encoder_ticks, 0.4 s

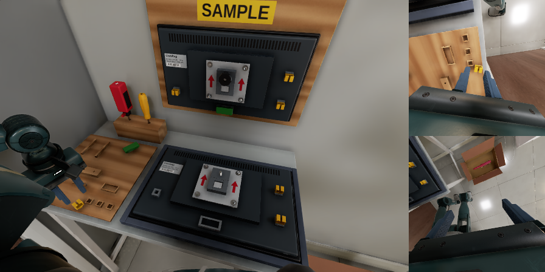R joints 107 79 -74 126 -67 114 -127, 305 -325 317, 0 0 -100, 0 -100 0, 110. L joints 72 113 -95 127 82 -69 93, 225 465 79, 0 -1 -100, -98 21 0, 31. Torso joints 395. Base. Head 24 41. Camera 106 34 530, 69 31 -66, 41 -91 0
3262,2941,1204,3479,1286,3343,599,110,2867,3331,965,3498,2986,1267,3109,31,395,0,0,2048,2321,2517

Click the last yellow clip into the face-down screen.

3263,2941,1204,3479,1285,3343,599,110,2855,3333,942,3470,2980,1301,3101,31,395,0,0,2048,2321,2517
